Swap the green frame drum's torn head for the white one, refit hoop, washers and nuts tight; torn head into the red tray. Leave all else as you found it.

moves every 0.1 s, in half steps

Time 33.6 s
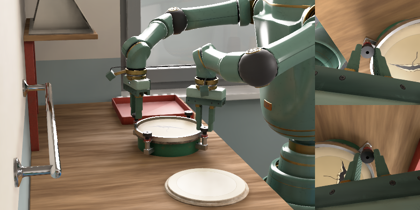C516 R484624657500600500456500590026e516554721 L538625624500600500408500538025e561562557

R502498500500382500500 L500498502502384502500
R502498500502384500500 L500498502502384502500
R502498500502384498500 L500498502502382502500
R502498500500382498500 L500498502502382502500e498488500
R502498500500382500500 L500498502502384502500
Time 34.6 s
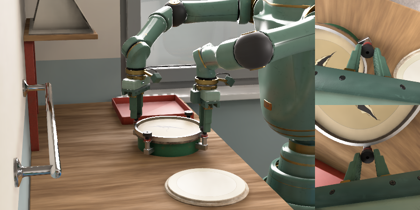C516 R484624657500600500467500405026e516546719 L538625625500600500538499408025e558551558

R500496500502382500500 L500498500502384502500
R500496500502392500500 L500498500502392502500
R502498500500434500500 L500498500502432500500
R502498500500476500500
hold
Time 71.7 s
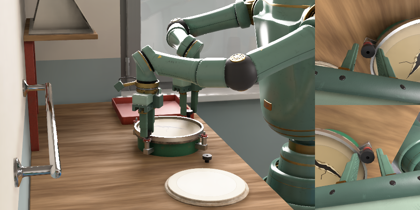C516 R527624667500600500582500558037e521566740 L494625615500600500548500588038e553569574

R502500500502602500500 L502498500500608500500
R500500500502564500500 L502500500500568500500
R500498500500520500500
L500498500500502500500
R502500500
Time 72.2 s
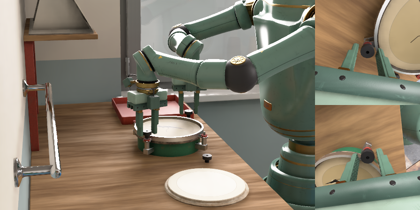C516 R527624668500600500599500512037e523571740 L494625615500600500586500552038e554570575

hold
R502500498500500500500
R502498500500476500485 L502498500500474500485
R500498500500430500500 L502498500500426500500
R500498500500400500500 L500500500500394500500
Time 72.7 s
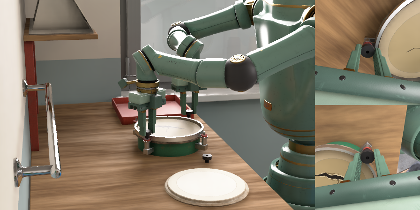C516 R527624667500600500589500545027e522568740 L494625615500600500561500579026e553569574

R500498500500390500500 L500500500502384500494
R500498500500390500492 L500500500502382500500
R500498500500390500500 L500500498500382500500
R500498500500390498500e489458493 L500500498500382500500
R500498500500390498500 L500500498500384500500
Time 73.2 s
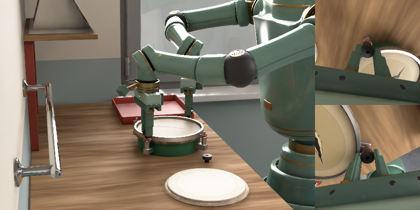C516 R527624668500600500505500600026e519558739 L494625615500600500455500589025e553566573

R502498500500390500500 L500498498500382500500
R502498500500390500500 L500498498500382500500e495480495
R502498500500390498500 L500498498500384500500
R502498500500390500500 L500498498502384500500
R502498500500390500500 L500498498502382500500
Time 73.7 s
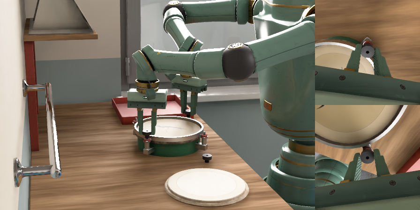C516 R527624668500600500415500553026e517549737 L494625615500600500400500499025e552562573

R502498498500392498500 L500498498500384500500
R502498498500390498500 L500498500500382500500
R502498500500390500500 L500498500500382500500
R500498500500390500500 L502498500500382500500
R500498500500390498500 L502498500502384500500e496476499
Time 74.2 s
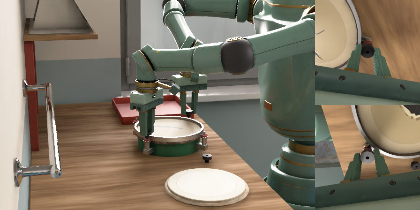C516 R527624667500600500412500453026e516541733 L494625615500600500457500410025e551558573

R500496500500388500500 L502498500502382500500
R502496500500388500500 L502498500500382500500
R502496500500390500500 L502498502502382500500
R502496500500390500500 L502498500502382502500
R500498500500390500500 L502498500500384500500
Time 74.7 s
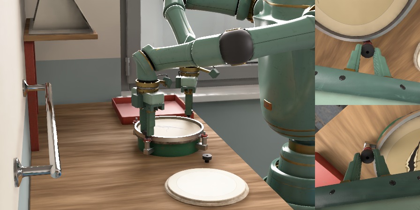C516 R527624667500600500498500400026e517533730 L494625615499600500563500423025e550552573

R500500500500390500500 L502498502502384500500
R500498500500390500500 L502498502502382500500
R502498500500390500500 L502498502502384500500
R500498500500416500500 L500498502500410500500e496478507
R500498500502460500500 L500498502500456500500
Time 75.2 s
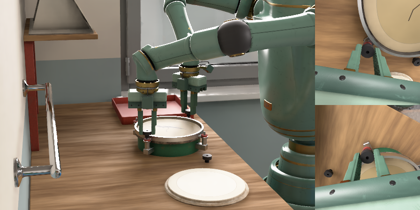C516 R527624667500600500577500436026e517527726 L494625615500600500600500508025e549546574

hold
hold
R500494500498500500500 L502494502
R500490500 L502490502
hold
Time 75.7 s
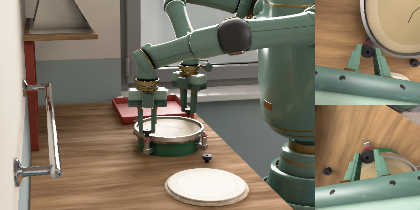C516 R527623667500600500578500437026e517526726 L494624615500600500600500509025e549545574

L502496500
hold
hold
R502496500 L500496500
R502492502500502500500 L502492498500502500500
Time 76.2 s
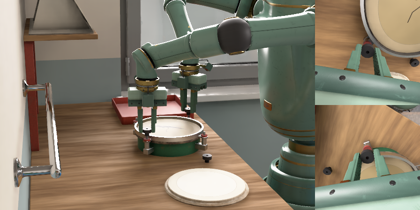C516 R527623667500600500578500437026e518526726 L494623615500600500600500508025e549545574

R498490508500514500500 L506488493500516500500
R496490516500532500500 L512486484500534500500
R491492529502558500500 L519490471500560500500
R487494540502578500500 L525494461500582500500
R484498545500590500500 L529498453498592500500
